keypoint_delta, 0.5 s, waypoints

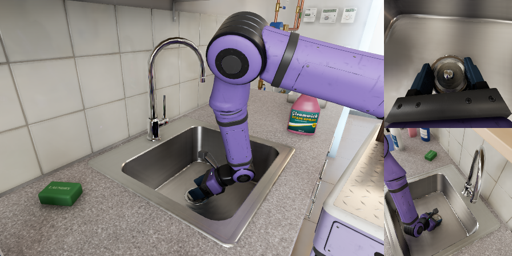R 23 529 657, -76 62 21, 28 1 96, 59. Camera 1298, 0 40 91, 100 -1 0

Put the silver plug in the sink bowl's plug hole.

R501484501490499465507500532
